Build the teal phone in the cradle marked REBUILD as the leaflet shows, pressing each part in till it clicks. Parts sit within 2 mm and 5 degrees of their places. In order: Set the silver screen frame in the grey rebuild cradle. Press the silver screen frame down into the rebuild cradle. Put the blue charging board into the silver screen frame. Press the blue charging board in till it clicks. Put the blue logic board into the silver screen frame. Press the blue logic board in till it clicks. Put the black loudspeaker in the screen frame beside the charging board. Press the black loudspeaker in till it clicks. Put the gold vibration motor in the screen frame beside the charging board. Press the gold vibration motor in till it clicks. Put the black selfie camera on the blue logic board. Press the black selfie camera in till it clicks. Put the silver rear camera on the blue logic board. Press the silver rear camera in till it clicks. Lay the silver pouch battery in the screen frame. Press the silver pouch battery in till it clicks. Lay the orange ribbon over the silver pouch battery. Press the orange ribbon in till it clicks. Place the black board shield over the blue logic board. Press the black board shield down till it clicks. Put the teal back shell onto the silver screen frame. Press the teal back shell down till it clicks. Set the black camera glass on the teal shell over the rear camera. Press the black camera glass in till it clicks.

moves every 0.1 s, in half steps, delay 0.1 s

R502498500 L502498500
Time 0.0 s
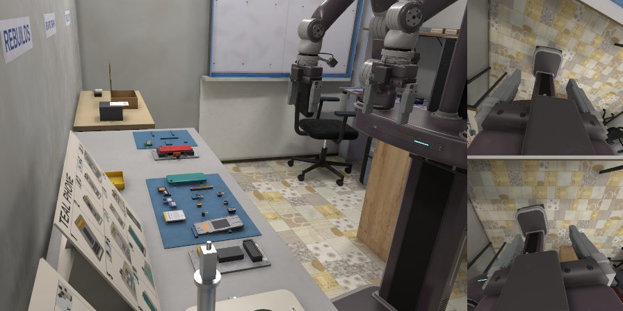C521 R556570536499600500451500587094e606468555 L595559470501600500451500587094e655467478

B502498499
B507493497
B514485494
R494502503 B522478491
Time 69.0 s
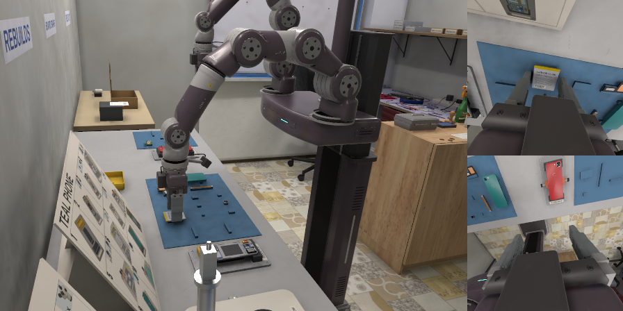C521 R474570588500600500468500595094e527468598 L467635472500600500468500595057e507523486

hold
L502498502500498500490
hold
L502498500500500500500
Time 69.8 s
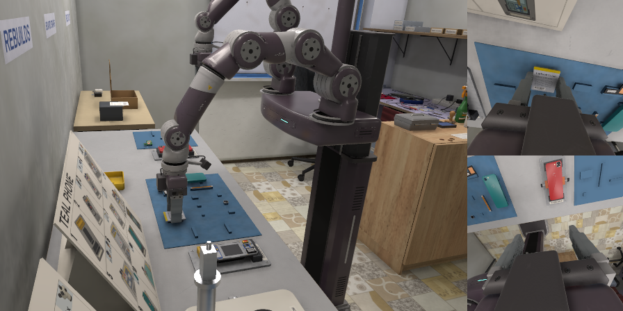C521 R474570588500600500468500595094e527468598 L467636471500600500468500595049e507523486

L518468485
L536468467
L552472449
L566480436
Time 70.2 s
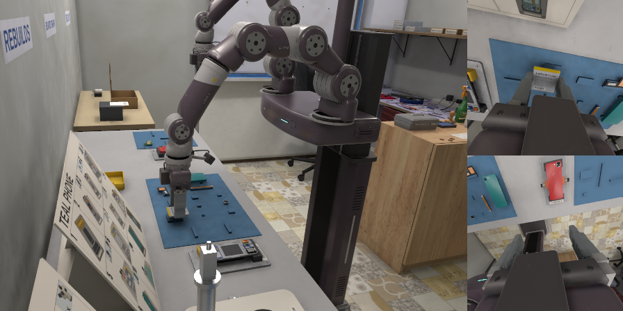C521 R473570588500600500468500595094e527468598 L471630468500600500468500595049e510518484

L571488432
L571492428
L573498427
L573502429
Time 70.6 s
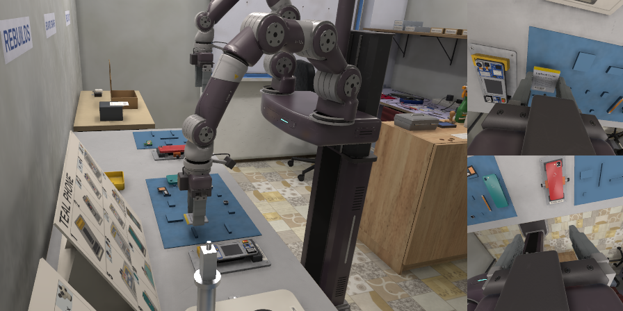C521 R474570588500600500468500595094e527468598 L485627453500600501468499595049e518513475

L571504430
L571504432
L561506443
L545506458
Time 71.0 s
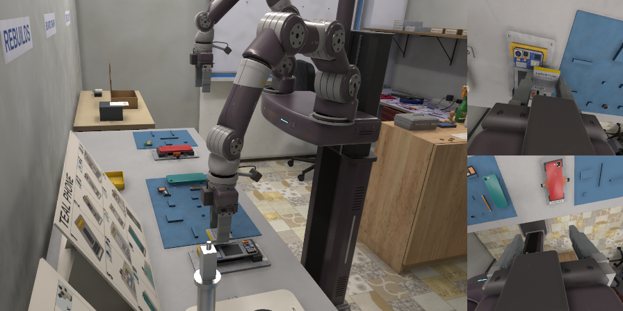C521 R474570588500600500468500595094e527468598 L500628438500600501468499595049e527512464

L525502476
hold
L502498502
hold
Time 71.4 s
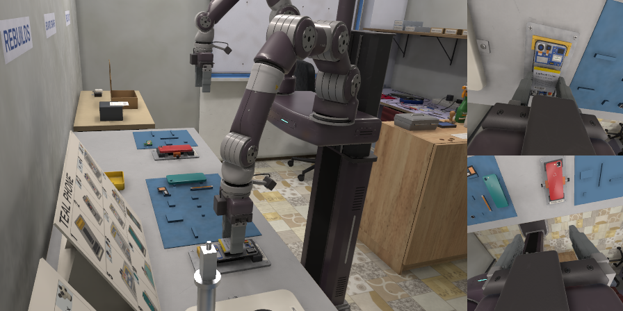C521 R474569587499600500468500595094e527468598 L506629432500600501468499595049e531513460

L500500502
L500508502
L500514502
L500512502
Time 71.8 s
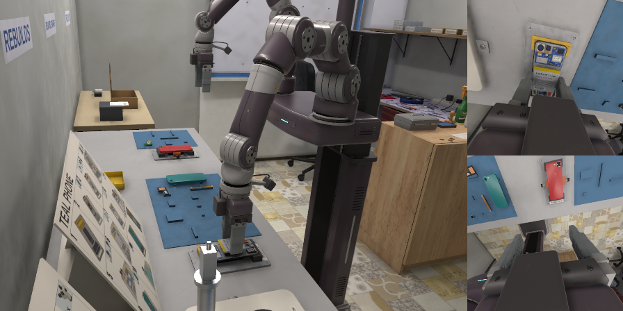C521 R474570588499600500468500595094e527468598 L506630432500600501468500595049e531514460

L500506500
L502502500
L502500502500500500505
hold
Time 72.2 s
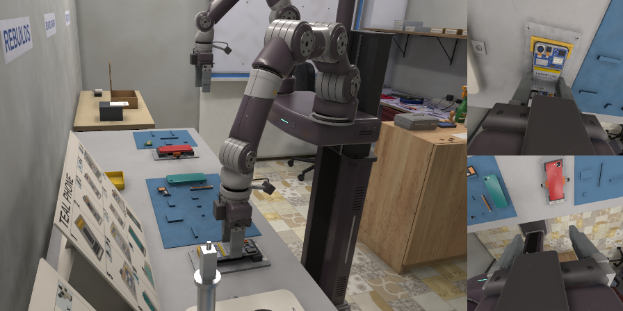C521 R474570588499600500468500595094e527468598 L506632432500600501468500595049e530516460

L500500502
hold
hold
L500492502
L502486502
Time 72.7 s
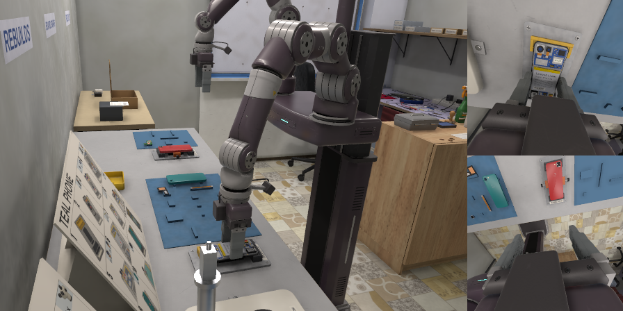C521 R474570588499600500468500595094e527468598 L506632432500600501468499595054e530516460

L502488502
hold
hold
L502498500500500500472
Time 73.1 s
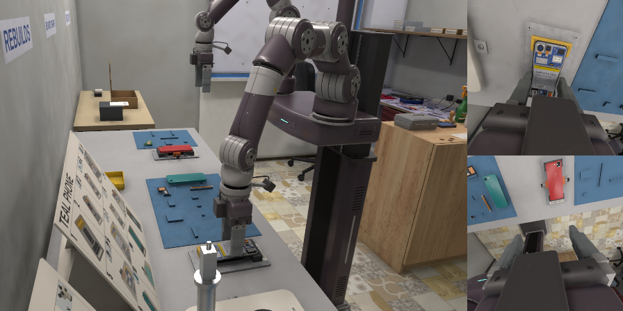C521 R474570588500600500468500595094e527468598 L506631432500600501468499595054e530515460

hold
hold
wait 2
L500500502
L500508502
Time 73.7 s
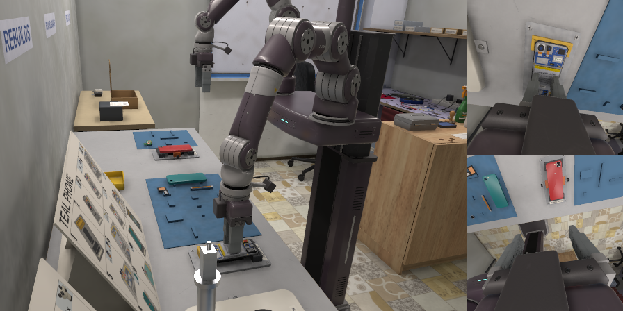C521 R474570588500600500468500595094e527468598 L506631432500600501468499595026e530515460

L503520504
L503522504
L503522504
L503516504500500500500
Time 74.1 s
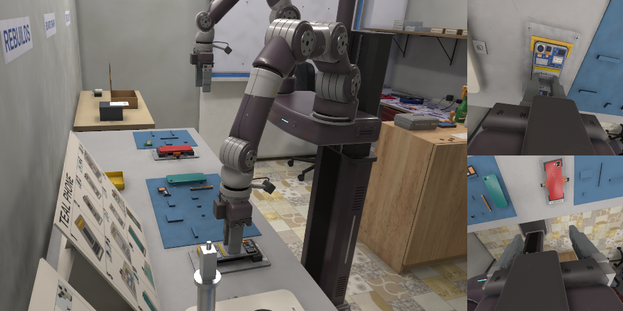C521 R474569588499600500468500595094e526468598 L506632432500600500468500595026e530516459

L502508502
L502502502
hold
hold
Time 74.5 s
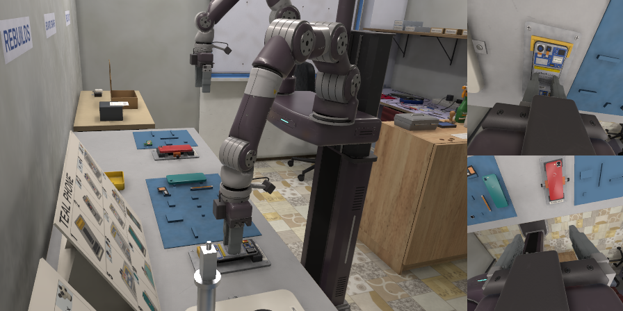C521 R474570588500600500468500595094e526468598 L506632432501600501468499595026e530516460

L502490502
L501480506
L494480527
L487488554500500500490
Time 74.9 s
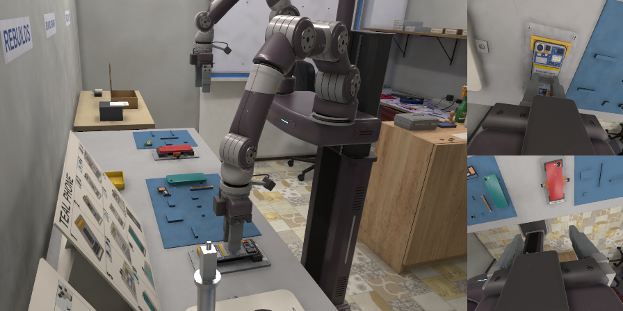C521 R473570587500600500468500595094e527468598 L506630432500600501468500595026e530514460

L478492576
L474494592
L475494596
L473494599
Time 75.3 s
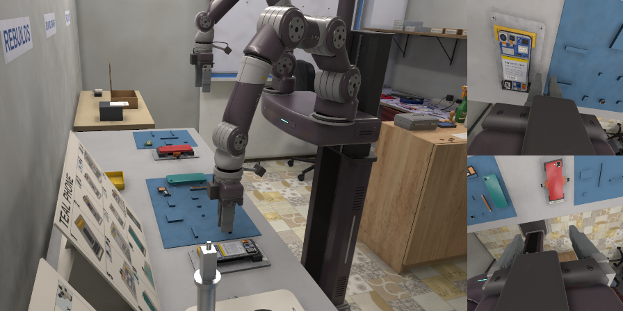C521 R474570588500600500468500595094e527468598 L502628447500600500468500595016e526509469

L473496599
L473498599
L473500599
L473500601
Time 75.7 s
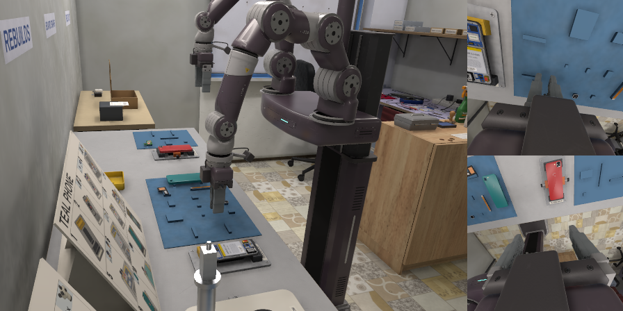C521 R474570588500600500468500595094e527468598 L495627471501600499468501595016e520506482

L473500599
L475502598502500502500
L475504598
L475504598
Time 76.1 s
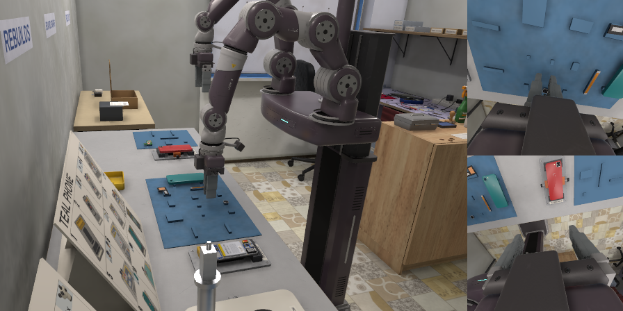C521 R474570588500600500468500595094e527468598 L489628492501600499468501595016e515506496

L473504599
L475506596
L479506580
L484504561
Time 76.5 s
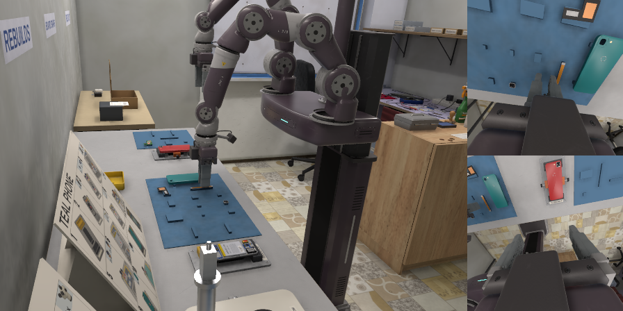C521 R473570588500600500468500595094e527468598 L484629512501600499468501595016e512508511

L492502533
hold
hold
hold
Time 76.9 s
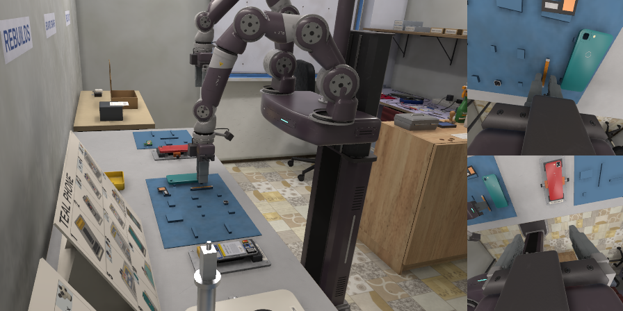C521 R473570588500600500468500595094e527468598 L482630518500600499468501595016e511509517

hold
hold
L500518500
L500534500
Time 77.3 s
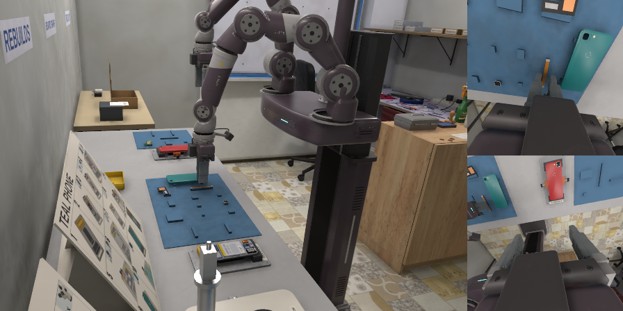C521 R474570588500600500468500595094e527468598 L482630518500600500468500595016e511509516

L502528500
L502514500
L502504500
L502500500
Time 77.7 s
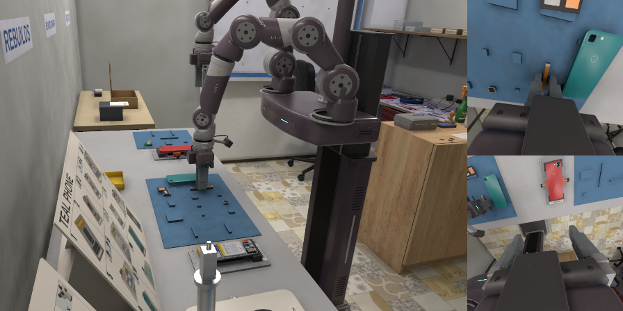C521 R473570588500600500468500595094e527468598 L482636518500600500468500595016e509514517

L502500500500500500497
hold
L502498500500500500497
hold
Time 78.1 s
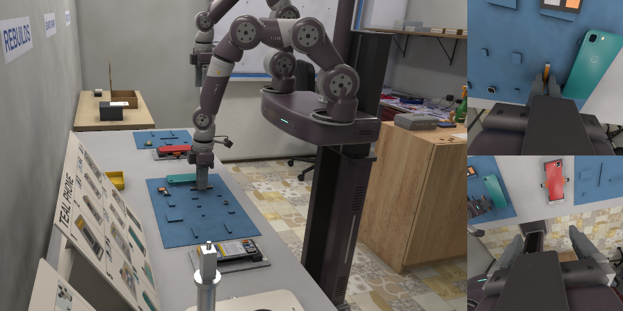C521 R473570588500600500468500595094e527468598 L482636518500600500468500595010e509514517

L502498500500500500497
hold
L502496498
L502488498
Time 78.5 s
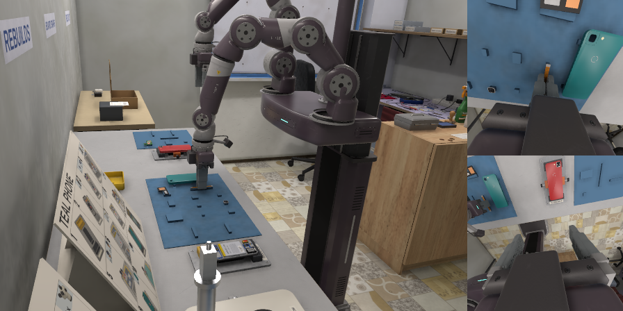C521 R474570588500600500468500595094e527468598 L482636518501600500468500595007e509514517

L503476495
L509468479
L514466456
L521472431
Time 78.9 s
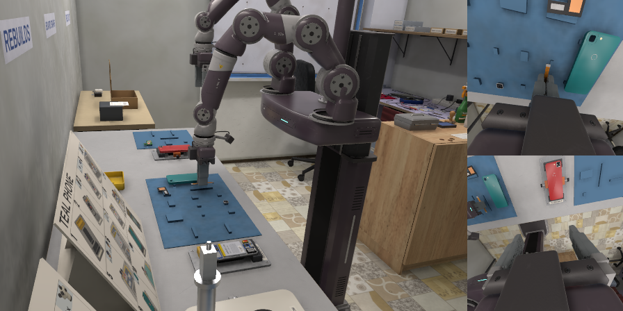C521 R473570588500600500468500595094e527468598 L483631515500600500468500595007e511510515

L526480412
L527488403
L529494403
L531496405
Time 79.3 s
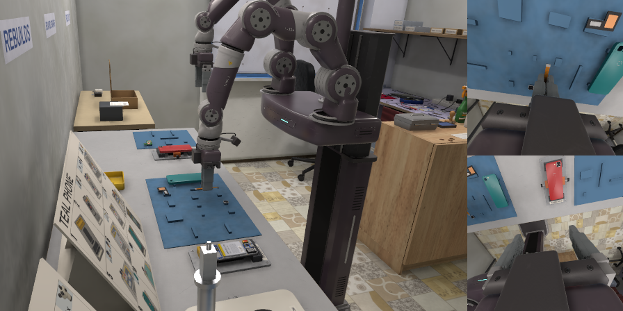C521 R474570588500600500468500595094e527468598 L488627496500600501468499595007e514506502

L529496405
L529498403
L529500403
L529500403
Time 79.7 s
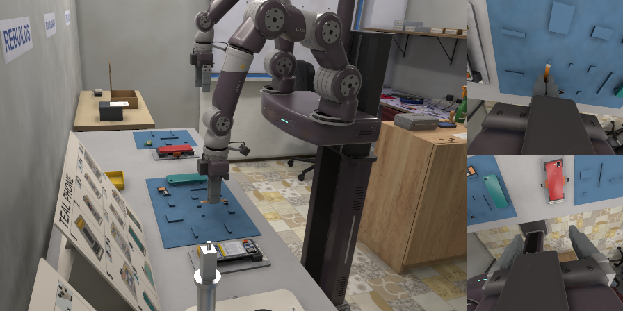C521 R474570588500600500468500595094e527468598 L494627475500600501468499595007e519505488

L529500403
L529502405
L531504405
L531504403
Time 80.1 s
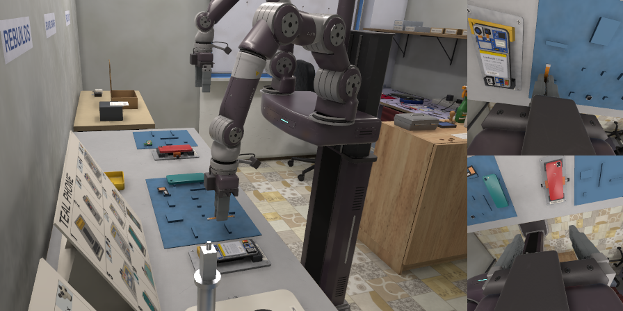C521 R474570588500600500468500595094e527468598 L500627454500600501468499595007e524507475

L527504405
L524506422
L518504441
L512502468
